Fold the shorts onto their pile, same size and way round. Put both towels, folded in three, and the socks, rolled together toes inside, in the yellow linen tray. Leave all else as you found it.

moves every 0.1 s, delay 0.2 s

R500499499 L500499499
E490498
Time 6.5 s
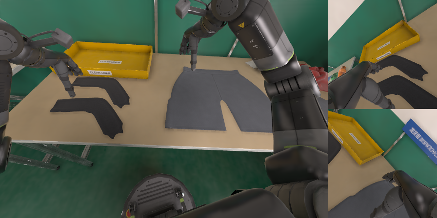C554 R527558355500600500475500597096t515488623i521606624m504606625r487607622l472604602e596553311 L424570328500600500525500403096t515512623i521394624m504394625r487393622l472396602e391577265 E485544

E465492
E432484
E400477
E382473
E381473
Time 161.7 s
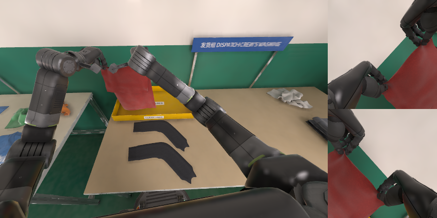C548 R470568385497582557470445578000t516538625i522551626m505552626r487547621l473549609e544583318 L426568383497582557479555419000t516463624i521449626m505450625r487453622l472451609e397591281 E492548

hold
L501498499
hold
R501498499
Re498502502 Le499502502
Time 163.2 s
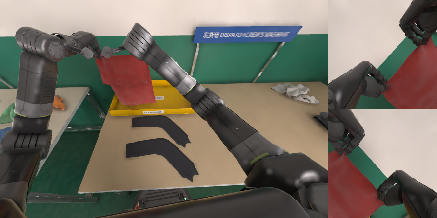C549 R471556383497582557470445578000t516538625i522551626m505552626r487547621l473549609e542576320 L426556381497582557478555420000t516463624i521449626m505450625r487453622l472451609e396585285 E492548

Re494509507 Le501509512
Re494508507 Le501509512
Re494508507 L501498498e501509512
Re494508507 Le500508512
Re494508507 Le500508512
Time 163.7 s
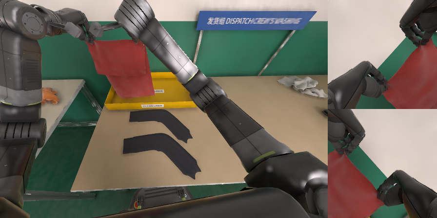C551 R471543378497582557470445578000t516538625i522551626m505552626r487547621l473549609e539567319 L427543376497582557478555420000t516463624i521449626m505450625r487453622l472451609e397576286 E492548

Re494508507 Le501508513
Re494508507 Le501508513
R502499499e494507507 L501499499e501507512
Re495506506 Le501506510
Re496505505 Le501505508
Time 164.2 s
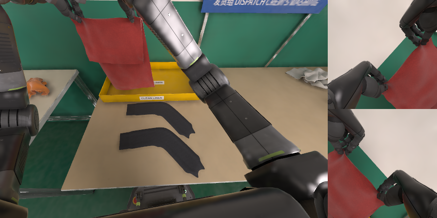C554 R472530373497582557470445578000t516538625i522551626m505552626r487547621l473549609e537558317 L428530370497582557478555420000t516463624i521449626m505450625r487453622l472451609e398567287 E492548

R501499498e497504504 Le501504507
R501500499e498504503 L502500499
Re499503502
hold
R502500499
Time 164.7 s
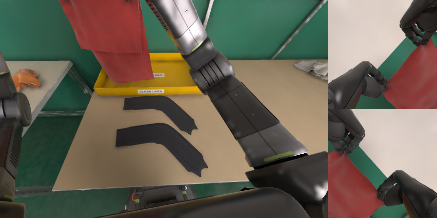C556 R473521368497582557470445578000t516538625i522551626m505552626r487547621l473549609e536552315 L428521366497582557478555420000t516463624i521449626m505450625r487453622l472451609e399561286 E492548

hold
hold
hold
hold
hold
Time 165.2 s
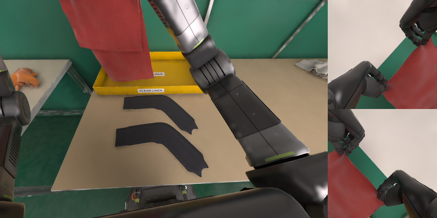C556 R473520367497582557470445578000t516538625i522551626m505552626r487547621l473549609e536551314 L428521365497582557478555420000t516463624i521449626m505450625r487453622l472451609e399560286 E492548

hold
hold
hold
hold
hold
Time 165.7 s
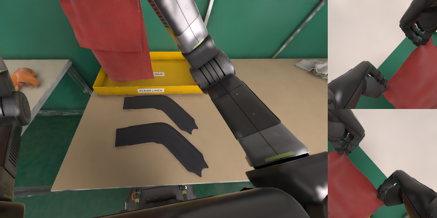C556 R473521367497582557470445578000t516538625i522551626m505552626r487547621l473549609e536551314 L428521365497582557478555420000t516463624i521449626m505450625r487453622l472451609e399560286 E492548

hold
hold
hold
Le497498498
Le487492492
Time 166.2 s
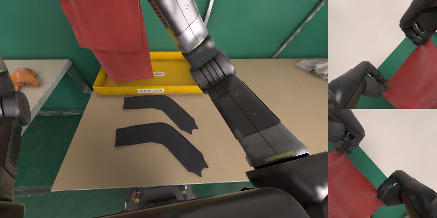C556 R473521368497582557470445578000t516538625i522551626m505552626r487547621l473549609e536551314 L428521365497582557478555420000t516463624i521449626m505450625r487453622l472451609e399560286 E492548

Le479484486
Le476480482
Le478478481
Le480478481
Le483479483
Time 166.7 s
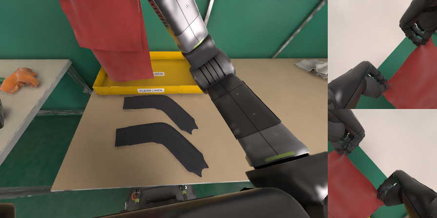C556 R473520367497582557470445578000t516538625i522551626m505552626r487547621l473549609e536551314 L428521365496582557478555420000t516463624i521449626m505450625r487453622l472451609e393555281 E492548

Le485478483
Le487477483
Le489476483
Le492477485
Le492477483
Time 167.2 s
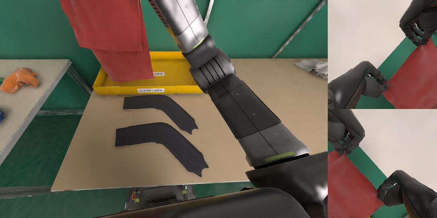C557 R473520367497582557470445578000t516538625i522551626m505552626r487547621l473549609e536551314 L428521365497582557478555420000t516463624i521449626m505450625r487453622l472451609e384543272 E492548

Le495480487
hold
hold
hold
hold
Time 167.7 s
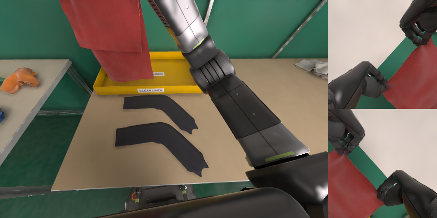C556 R473521368497582557470445578000t516538625i522551626m505552626r487547621l473549609e536551315 L428521365497582557478555420000t516463624i521449626m505450625r487453622l472451609e381533266 E492548

R501498498e509492502
Re520481504
Re526474504
Re526472502
Re523471500
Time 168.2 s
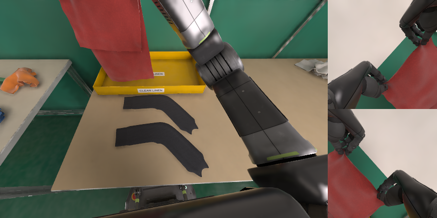C556 R473520367498582557470445578000t516538625i522551626m505552626r487547621l473549609e540548315 L429521365497582557478555420000t516463624i521449626m505450625r487453622l472451609e381533266 E492548

Re523468497
R501499499e521467495
Re519466493
Re513476494
hold
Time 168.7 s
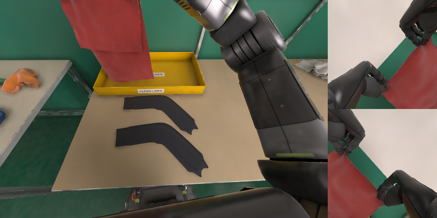C556 R473521368498582557470445578000t516538625i522551626m505552626r487547621l473549609e551532315 L428521365497582557478555420000t516463624i521449626m505450625r487453622l472451609e381533266 E492548

hold
hold
hold
hold
hold
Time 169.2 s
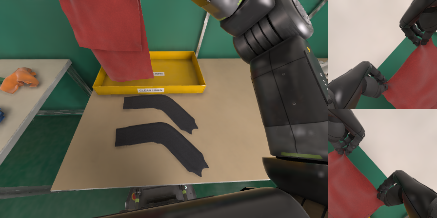C557 R473520367497582557470445578000t516538625i522551626m505552626r487547621l473549609e555526313 L428520365497582557478555420000t516463624i521449626m505450625r487453622l472451609e381533265 E492548

hold
R502499499 L501499499
R502501502 L501501502
R502503505501500500500 L501503505501500500500
R502507510502500501500 L501506510
R501509513502500501500 L501508513502500500500
R502510514502500500500 L502510514502500500500
R501510513503500500500 L501510513503500500500
R501511513e500507502 L500510513
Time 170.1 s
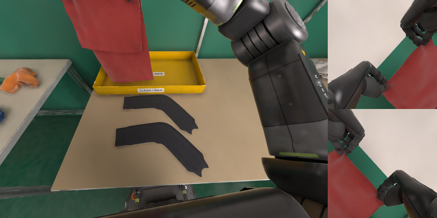C557 R473523371497581559470443577000t516538625i522551626m505552626r487547621l473549609e555528314 L428523369497581558478556420000t516463624i521449626m505450625r487453622l472451609e381535267 E492548

R501510514502500501500e502505501 L500510514502500500500
R502510514503500501500e500507502 L501510514503500500500
R502511513 L501511513
R500512513502500500500 L501511513502500500500
R500510513503500500500 L501510513503500500500
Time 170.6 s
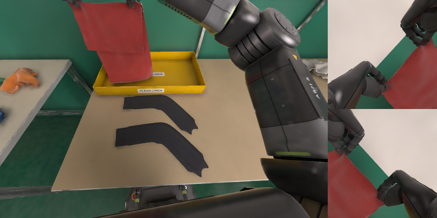C556 R473529379496579562471440574000t516538625i522551626m505552626r487547621l473549609e556532315 L428529377497579561478560423000t516463624i521449626m505450625r487453622l472451609e383539270 E492548

R500511513503500500500 L500510513503500500500
R501510513 L500510513503500501500m500510495
R501510513502500500500 L501510513503500501500
R501511513503500500500 L501511513503500500500
R501511513503500501500 L501511513
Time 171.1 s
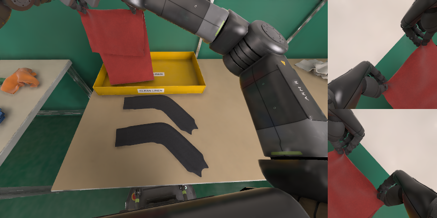C556 R473535387497576565471438572000t516538625i522551626m505552626r487547621l473549609e555537316 L428535384497576565478563425000t516463624i521449626m505450626r487453622l472451609e385542273 E492548

R500511513503500501500 L500511513502500500500
R501510513 L501511513503500501500
R501511513503500500500 L500511513503500500500
R501512513 L501510513503500500500
R500511513503500500500e494506501 L501510513
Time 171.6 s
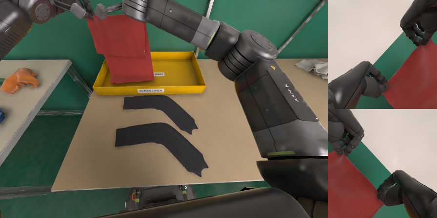C556 R472541394496573568471434570000t516538625i522551626m505552626r487547621l473549609e554541316 L427542392497574567478565428000t516463624i521449626m505450626r487453622l472451609e387547276 E492548

R500511513e495505500 L500511513503500501500e507504507
R501511512503500500500 L501512512e507505507
R501511512 L500510512503500500500
R501511513502500501500 L501511512
R500511513503500501500 L501511513502500500500
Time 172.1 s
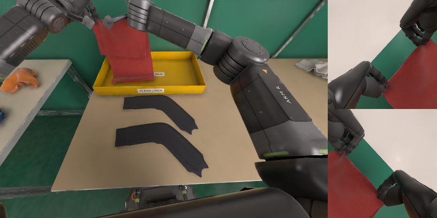C556 R472548401496571571471432567000t516538625i522551626m505552626r487547621l473549609e552545317 L427548399497571571477568430000t516463624i521449626m505450626r487453622l472451609e390550279 E492548

R501512512 L501511513503500500500
R501512512502500500500 L500511512
R501510513502500500500 L500512512502500500500
R500511512503500500500 L500511512502500501500
R501512512 L501511513503500501500
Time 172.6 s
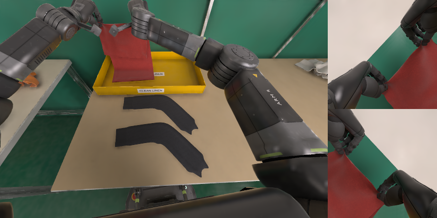C557 R472554408496568573471429565000t516538625i522551626m505552626r487547621l473549609e549549316 L427554406497568573478571433000t516463624i521449626m505450626r487453622l472451609e394554283 E492548

R501512512502500501500 L501511512
R501511512503500501500 L501512512503500500500
R500512512 L500511512
R501512512502500500500 L500512512502500500500
R501512512502500500500 L501511512502500500500
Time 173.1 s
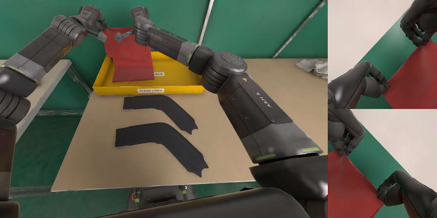C557 R471561415496565576471427562000t516538625i522551626m505552626r487547621l473549609e544553316 L426561413497565575477573436000t516463624i521449626m505450626r487453622l472451609e400558287 E492548

R502511511503500500500 L501511511503500500500
R501510510 L501510510
R501508509502500500500 L500509509502499500500
R500506506 L501506506
R501504503 L501504503501500501500
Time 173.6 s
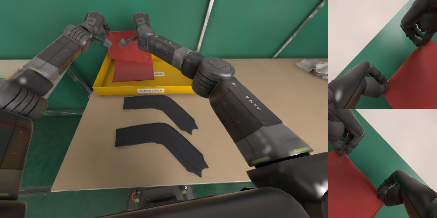C557 R471567422496563578471425559000t516538625i522551626m505552626r487547621l473549609e537557314 L426567420497563578477575438000t516463624i521449626m505450626r487453622l472451609e407560291 E492548

R502502501501500500500 L501500501
L502499499
Li498521490
hold
hold
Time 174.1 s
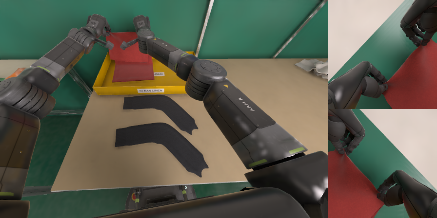C557 R470570425496562579471424558000t516538625i522551626m505552626r487547621l473549609e532558313 L426569423496562579477576439000t516463624i521449626m505450626r487453622l472451609e410560293 E492548

hold
hold
R502497497 L502499497
L502499496
hold
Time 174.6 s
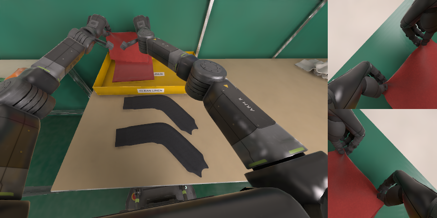C557 R471570425496562579471424558000t516538625i522551626m505552626r487547621l473549609e532558313 L426570423496562579477576439000t516463624i521448626m505450626r487453622l472451609e410560293 E492548

hold
hold
R502499498
hold
hold
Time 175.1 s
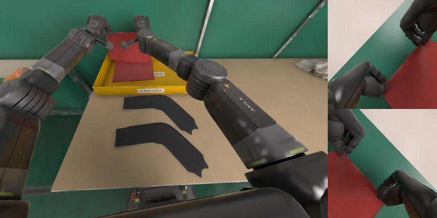C557 R471569425496562579471424558000t516538625i522551626m505552626r487547621l473549609e533557313 L426570422496562579477576439000t516463624i521448626m505450626r487453622l472451609e410561292 E492548

hold
hold
hold
R502500496499500501500 L503501495499500500500
R503503493498500500500 L504503492498499500500
R504506489497499500500 L504507488497499500500
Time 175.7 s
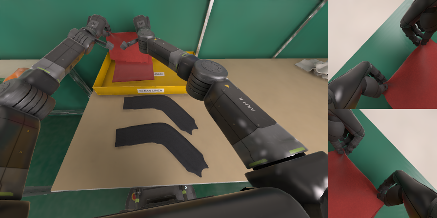C557 R471570424496562579471424558000t516538625i522551626m505552626r487547621l473549609e533558313 L426570422496562579477576439000t516463624i521448626m505450626r487453622l472451609e410561292 E492548

R504508487496499500500e516502504 L504508486496499499500
R504509486496498500500 L504509484496498499500
R503510486496498500500 L504509484496498500500
R504510487495499500500 L503510484495499500500
R503510487494499500500 L504510485495499500500
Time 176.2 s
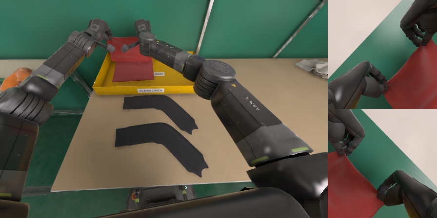C557 R471573420495566575470427562000t516538625i522551626m505552626r487547621l473549609e541559315 L427574417495566575479573435000t516463624i521448626m505450626r487453622l472451609e406566289 E492548

R503510487494499499500 L504510485494499500500
R504511487495499499500 L504511485494499499500
R503510487495499499500 L503509486495499499500
R504511488495499500500 L504511486495499499500
R503510487494499500500 L503511486494499500500e493499495
